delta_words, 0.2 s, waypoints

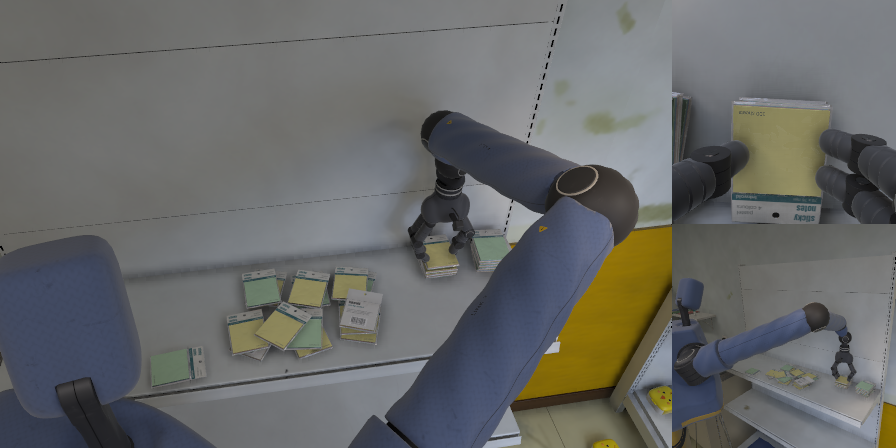R 242 1017 1023, -1 100 -1, -99 -1 -17, 52, tips 0 -38 177, 15 36 178, -15 36 178. Base. Camera 1082, 0 67 74, 100 1 0

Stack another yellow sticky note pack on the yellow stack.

R left 1 down 5 away 1 tipaway 0 close 15t500512497i500492498m500492498 B500500500
